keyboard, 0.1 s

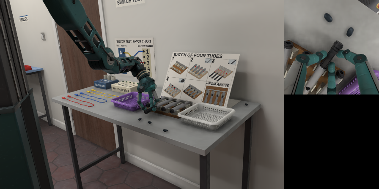R 10 418 1124, 10 99 -9, -72 13 68, 28, tips 0 -22 154, 19 11 153, -19 11 153. Base. Camera 458, -2 29 96, 100 8 0

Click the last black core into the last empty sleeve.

> x15 thumb 0 2 0 index -2 -1 0 middle 1 -1 -1
